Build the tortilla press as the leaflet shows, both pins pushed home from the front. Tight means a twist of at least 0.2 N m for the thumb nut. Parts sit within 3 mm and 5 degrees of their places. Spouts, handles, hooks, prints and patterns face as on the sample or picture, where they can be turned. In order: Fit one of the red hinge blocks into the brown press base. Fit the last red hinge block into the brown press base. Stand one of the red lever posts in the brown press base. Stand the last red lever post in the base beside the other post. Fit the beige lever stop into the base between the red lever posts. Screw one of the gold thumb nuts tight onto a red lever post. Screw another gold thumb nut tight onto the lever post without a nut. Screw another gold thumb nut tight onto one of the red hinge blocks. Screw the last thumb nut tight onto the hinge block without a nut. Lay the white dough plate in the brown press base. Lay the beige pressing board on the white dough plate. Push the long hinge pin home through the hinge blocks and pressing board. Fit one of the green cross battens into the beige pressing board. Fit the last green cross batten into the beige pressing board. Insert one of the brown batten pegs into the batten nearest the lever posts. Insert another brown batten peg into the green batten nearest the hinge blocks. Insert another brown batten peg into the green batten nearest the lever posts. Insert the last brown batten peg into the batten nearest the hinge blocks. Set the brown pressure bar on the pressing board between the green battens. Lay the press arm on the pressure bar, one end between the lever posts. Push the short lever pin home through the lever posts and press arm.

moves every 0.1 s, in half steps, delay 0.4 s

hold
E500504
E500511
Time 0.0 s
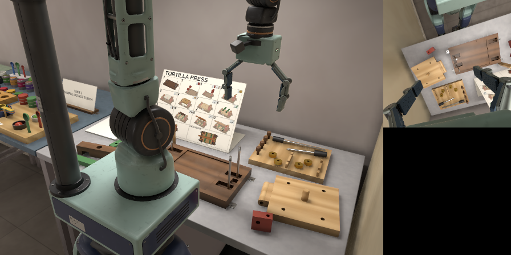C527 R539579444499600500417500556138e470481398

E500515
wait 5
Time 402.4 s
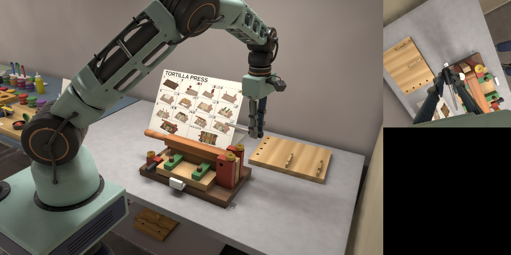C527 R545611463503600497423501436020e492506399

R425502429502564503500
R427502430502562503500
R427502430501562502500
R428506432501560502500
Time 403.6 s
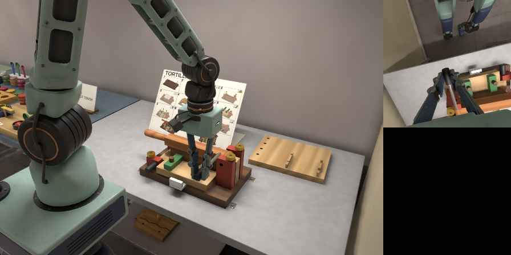C527 R502624422499600499415500553020e458486391

hold
R500498500
hold
hold
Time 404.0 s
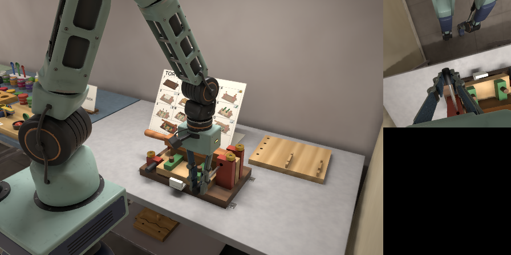C527 R502630422499600499415500553020e464488391

hold
hold
R503500505
R506500510502500499500
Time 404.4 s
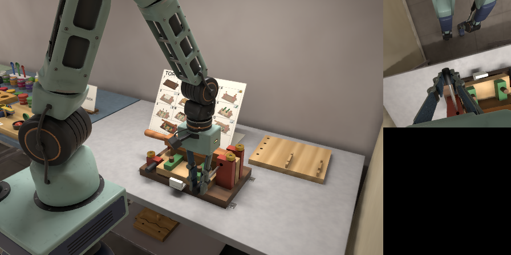C527 R502630422500600499415500553020e463488391

R509498511
R510498512
R511498517500498500500
R513500520
R514500522
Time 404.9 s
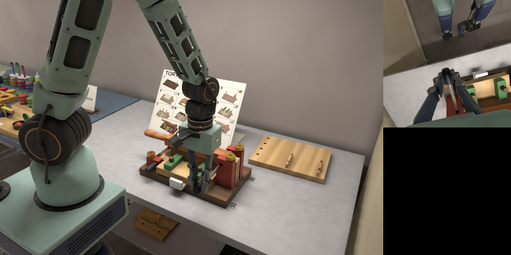C527 R503630424500600500415500553020e464488392

R516498525
R511500521
hold
hold
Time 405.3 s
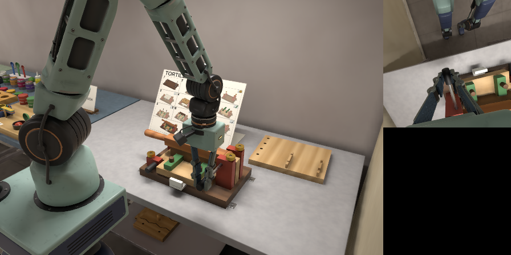C527 R506629428499600499415500553020e467489393

hold
R510498515
R517498527
R524500537
R526500541
